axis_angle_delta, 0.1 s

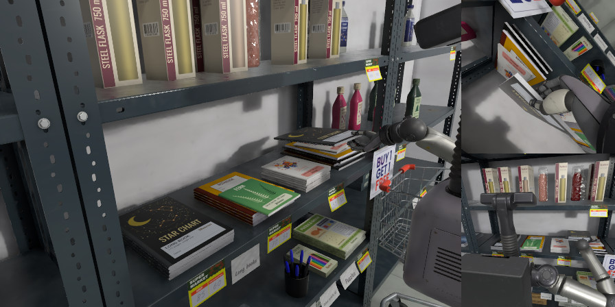R 441 -379 145, 96 -13 24, 24 -3 -97, 5, tips 13 39 103, 18 55 105, 3 57 104, -10 56 101. Base. Camera -33 658 459, 69 -65 -32, -70 -71 -5

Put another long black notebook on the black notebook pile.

position: -0.1 -0.1 0.1; rotation: 0.28 -0.96 -0.08 0.6; gripper: 0.0; thumb: 0.4 2.8 -1.8; index: -0.1 -2.0 -0.8; middle: 0.0 -0.9 -0.3; ring: -0.1 -0.2 0.0
base: -0.6 4.3 0.0
